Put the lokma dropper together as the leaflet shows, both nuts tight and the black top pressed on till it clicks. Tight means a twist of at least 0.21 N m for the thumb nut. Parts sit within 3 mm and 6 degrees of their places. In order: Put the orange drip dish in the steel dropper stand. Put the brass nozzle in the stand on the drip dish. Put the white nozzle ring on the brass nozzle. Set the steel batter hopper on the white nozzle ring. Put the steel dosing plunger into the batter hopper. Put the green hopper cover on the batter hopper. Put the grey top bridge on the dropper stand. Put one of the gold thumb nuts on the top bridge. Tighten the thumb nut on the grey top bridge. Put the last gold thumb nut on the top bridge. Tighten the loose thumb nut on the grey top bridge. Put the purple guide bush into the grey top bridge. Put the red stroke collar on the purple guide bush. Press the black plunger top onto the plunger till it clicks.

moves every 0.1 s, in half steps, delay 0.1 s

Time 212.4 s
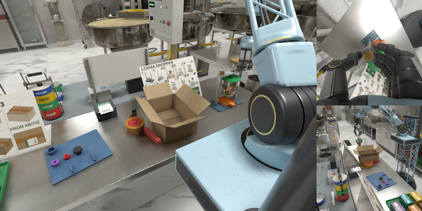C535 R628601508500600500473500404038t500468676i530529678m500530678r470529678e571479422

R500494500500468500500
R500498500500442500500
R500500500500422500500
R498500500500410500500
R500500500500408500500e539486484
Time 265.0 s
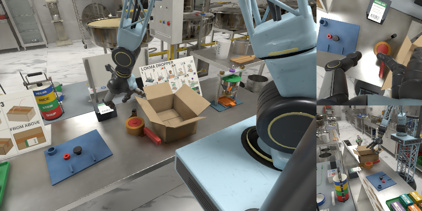C535 R447608414470591529568499574042t500466675i530622659m500532678r470625657e519450354

R401562448499454504500
R404566452499456504500
R407572455499456506500
R407576455499454506500
R407576455499454504500
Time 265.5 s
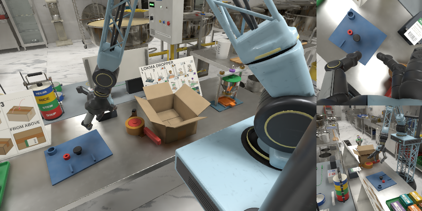C535 R417627399457589513527499596042t500466675i530622659m500532678r470625657e500467372

R412572460499458504500
R418566460497462505500
R433558469497468505500
R453546485499480504500
R469534491499490504500
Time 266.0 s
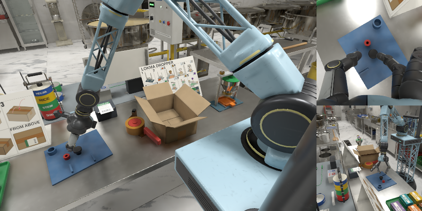C535 R397643389454589497494500600042t500466675i530622659m500532678r470625657e492485388

R481526497
R490518502
R496512501
R496506501
hold
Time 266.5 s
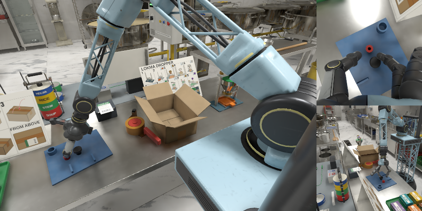C535 R391650387453588495489500599042t500466675i530622659m500532678r470625657e487492391

hold
hold
R491514498
R481530498
R479538499
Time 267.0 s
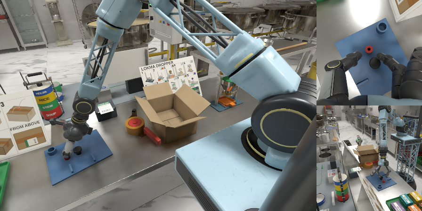C535 R390652387452588495489500599042t500466675i530622659m500532678r470625657e485495391

R483532498
R485526499
R487524499
R492514500
hold
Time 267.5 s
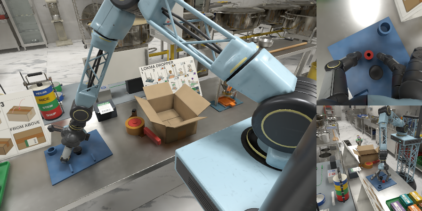C535 R385660387452588495489500599042t500466675i530622659m500532678r470625657e480501391

R500502500
Rt500501501i500503498m500498500
Rt500504501m500495500
Rt500508500m500491500
Rt500510500m500489500
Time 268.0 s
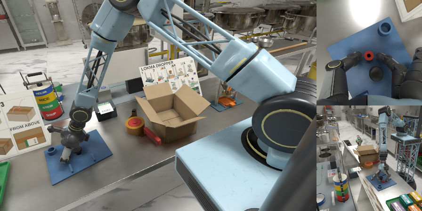C535 R385660387452588495489500599036t500468676i530624657m500527678r470625657e480501391

Rt500512500m500490500
Rt500505499i500499501m500495498r500499501
Rt500509497i500494505m500490496r500495504
Rt500511496i500493506m500486494r500492507
R500502502i500492506m500488496r500493506
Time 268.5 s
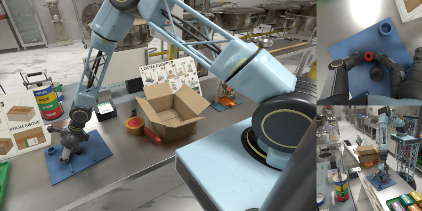C535 R385660387452588494489501599022t500474676i530621660m500519677r470622660e480501391

R500490502i500492506r500492506
R500478502i500492506r500491506
R500472502t500508498i500492505m500490497r500492505
R502478500t500505498i500492505m500494498r500492505
R500484500t500504499i500492505m500495499r500492505
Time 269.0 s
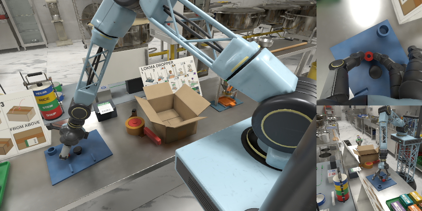C535 R385655387452588495490500599021t500475676i530608669m500520677r470608669e482498391

R500490500i500492504
R500494500500498500500i500495503r500497502
Ri500499501m500494498r500499500
R500500502500500500500
hold
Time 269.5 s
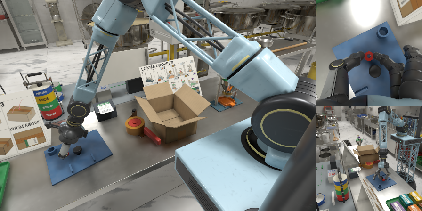C535 R385654387452588495489500599022t500475676i530602673m500520678r470602673e483498391

hold
R509482504500502500500
R523464511500506500500
R549448523500512500500
R570440534500518500500
R587432543500520500500t500505498i500499500m500492497r500499501
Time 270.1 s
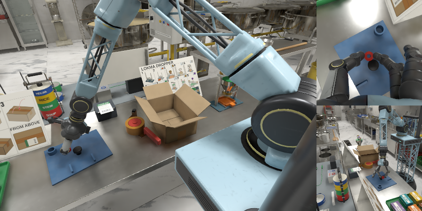C535 R391647390452588497494500600022t500475676i530602673m500520678r470602673e488490389

R596426546500522500500t500506498i500498501m500491497r500496502
R599424550500524500500t500507498i500497501m500490496r500495503
R599424550500524498500t500508498i500495502m500488496r500495502
R599428550500524498500t500509497m500487495r500496502
R604432553500526498500i500497501m500486495
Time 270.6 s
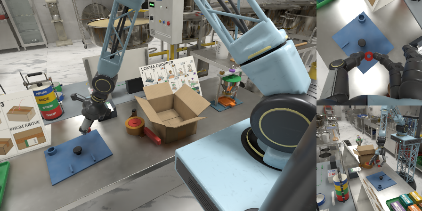C535 R418626403452587508517500599021t500475676i530597675m500520678r470597675e511464381

R606436552500526498500i500498501
R606440554501524498500r500499500
R608446556501526498500
R611452557500528500500
R613460557500528500500
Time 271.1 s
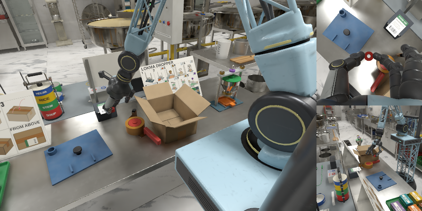C535 R447610417456587520540499592021t500476676i530595676m500520677r470595676e534450374

R615466558500528498500
R615472558500530498500
R616476560500530498500
R618480560500530498500
R616482562500530498500
